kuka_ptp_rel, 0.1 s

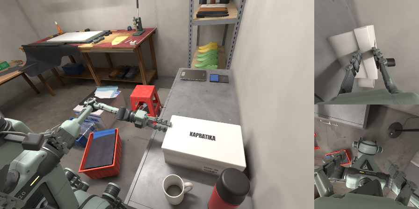R joints 156 10 -100 80 -26 104 -108, 330 51 337, 0 0 -100, 0 -100 0, 116. L joints 122 116 -113 135 43 -32 131, 524 434 123, 98 -1 -18, 18 -1 98, 34. Torso joints 257. Camera 679 2 665, -30 70 -65, 95 30 -12

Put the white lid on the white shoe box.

L: PTP_REL {A1 0.37, A2 0.45, A3 -1.28, A4 -0.16, A5 -1.33, A6 1.18, A7 0.68}
L: GRIP(25.1)
